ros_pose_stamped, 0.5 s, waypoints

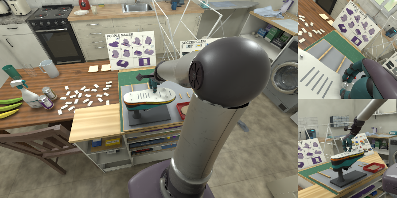R 522 -66 230, -1 -1 -100, 100 -10 -1, 21, tips 15 29 124, 24 65 125, 6 65 125, -10 40 66, -22 39 59. Base. Camera 16 129 770, 62 -20 -76, -31 -95 0
pose: {position: {x: 0.5215, y: -0.0660, z: 0.2301}, orientation: {x: -0.741, y: -0.672, z: 0.007, w: 0.002}}
gripper: {position: 0.0206}
thumb: {thumb_x: 0.0151, thumb_y: 0.0294, thumb_z: 0.1240}
index: {index_x: 0.0241, index_y: 0.0646, index_z: 0.1253}
middle: {middle_x: 0.0060, middle_y: 0.0652, middle_z: 0.1253}
ring: {ring_x: -0.0099, ring_y: 0.0400, ring_z: 0.0659}
little: {little_x: -0.0216, little_y: 0.0394, little_z: 0.0590}
base: {forward: 0.0000, left: 0.0000, turn_left: 0.000}

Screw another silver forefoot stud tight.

pose: {position: {x: 0.5227, y: -0.0661, z: 0.2317}, orientation: {x: -0.410, y: -0.912, z: 0.001, w: 0.000}}
gripper: {position: 0.0207}
thumb: {thumb_x: 0.0149, thumb_y: 0.0293, thumb_z: 0.1240}
index: {index_x: 0.0240, index_y: 0.0639, index_z: 0.1253}
middle: {middle_x: 0.0060, middle_y: 0.0653, middle_z: 0.1252}
ring: {ring_x: -0.0099, ring_y: 0.0399, ring_z: 0.0659}
little: {little_x: -0.0214, little_y: 0.0394, little_z: 0.0587}
base: {forward: 0.0001, left: 0.0002, turn_left: 0.000}
